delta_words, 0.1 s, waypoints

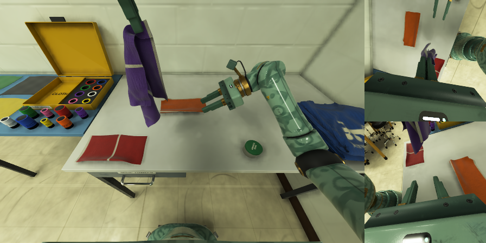R 86 303 350, -82 57 0, 0 0 100, 41. L -102 62 345, 21 96 19, 1 19 -98, 2. Base. Head 0 49. Camera 1300, 0 75 66, 100 0 0

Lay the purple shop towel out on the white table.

R left 20 up 2 away 2 tipleft 8 L right 0 cw 1 close 2 E495499
